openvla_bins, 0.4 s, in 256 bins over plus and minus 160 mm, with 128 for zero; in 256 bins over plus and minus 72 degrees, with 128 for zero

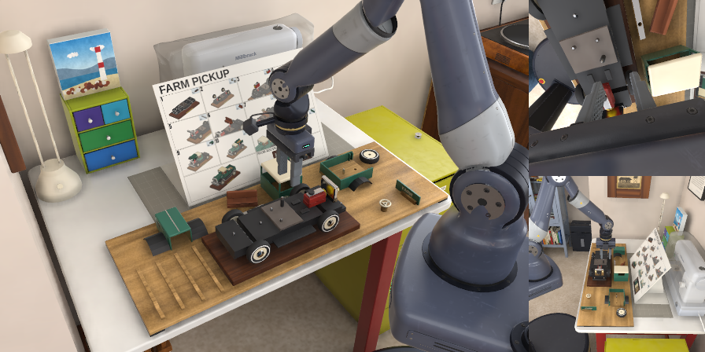R 53 -4 1104, 0 79 61, -53 -52 68, 38. Camera 822, 0 -79 -61

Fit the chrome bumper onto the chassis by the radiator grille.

54 143 126 128 127 127 37
